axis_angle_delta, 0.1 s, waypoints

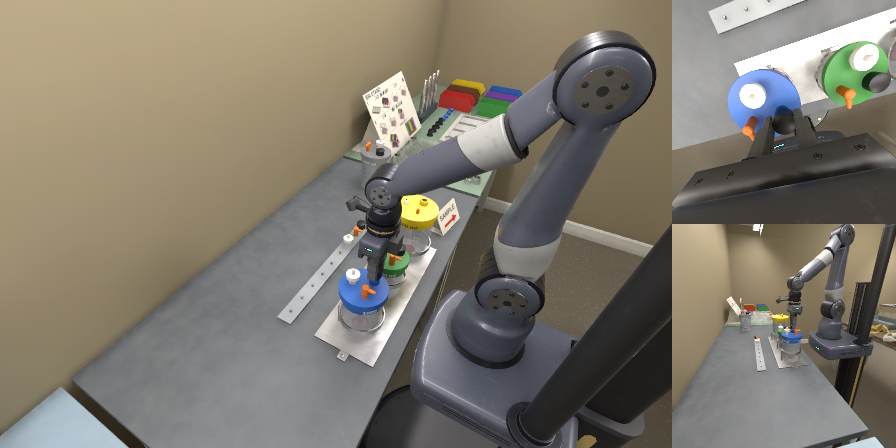R 316 30 1051, 0 0 -100, 1 -100 0, 29. Base. Camera 114 561 1636, 39 -67 -63, -86 -52 2

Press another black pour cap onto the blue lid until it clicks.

position: 0.0 0.1 -0.2; gripper: 1.9
base: 0.0 -0.1 0.0
